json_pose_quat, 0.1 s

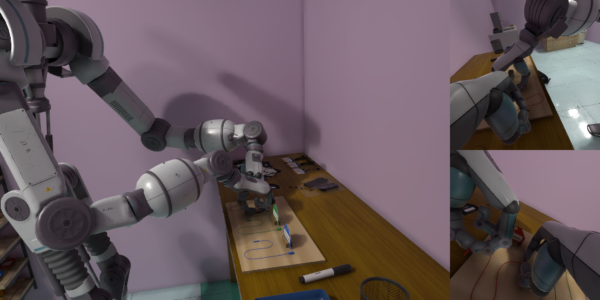R 641 28 10, 7 12 -99, 99 10 8, 2, tips 24 41 134, 27 71 136, 8 56 80. L 591 130 34, -34 -13 -93, -30 95 -2, 0, tips 24 -48 133, 28 -65 135, 9 -56 79. Base. Camera 622 -949 535, -8 96 -28, 99 6 -8
{"right": {"position": [0.641, 0.028, 0.010], "rotation": [0.015, -0.667, -0.742, -0.067], "gripper": 0.002, "thumb": [0.024, 0.041, 0.134], "index": [0.027, 0.071, 0.136], "middle": [0.008, 0.056, 0.080]}, "left": {"position": [0.591, 0.130, 0.034], "rotation": [0.184, 0.149, -0.971, 0.041], "gripper": 0.000, "thumb": [0.024, -0.048, 0.133], "index": [0.028, -0.065, 0.135], "middle": [0.009, -0.056, 0.079]}, "base": [0.000, 0.000, 0.000]}

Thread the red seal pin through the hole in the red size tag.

{"right": {"position": [0.641, 0.028, 0.009], "gripper": 0.000, "thumb": [0.025, 0.046, 0.132], "index": [0.028, 0.066, 0.133], "middle": [0.008, 0.055, 0.081]}, "left": {"position": [0.599, 0.132, 0.048], "rotation": [0.185, 0.162, -0.969, 0.034], "thumb": [0.024, -0.051, 0.131], "index": [0.028, -0.062, 0.133], "middle": [0.009, -0.056, 0.080]}}
